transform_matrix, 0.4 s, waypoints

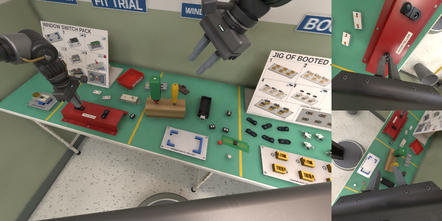R 452 -132 368, 17 44 -88, 88 33 33, 35. L 602 351 85, 0 0 -100, -99 15 0, 10. Base. Head -6 53. Camera 124 -8 606, 60 -7 -80, -11 -99 0
right matrix: -0.436 0.884 0.169 0.452 0.838 0.330 0.435 -0.132 0.329 0.332 -0.884 0.368; gripper: 0.035
left matrix: -0.149 -0.989 -0.003 0.602 -0.989 0.149 -0.004 0.351 0.004 0.002 -1.000 0.085; gripper: 0.010
base: 0.000 0.000 0.000
head: -0.112 0.925

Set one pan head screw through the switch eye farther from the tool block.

right matrix: -0.436 0.884 0.169 0.453 0.838 0.330 0.435 -0.132 0.329 0.331 -0.884 0.368
left matrix: -0.149 -0.989 -0.002 0.602 -0.989 0.149 0.005 0.352 -0.004 0.002 -1.000 0.070; gripper: 0.007
base: 0.000 0.000 -0.001
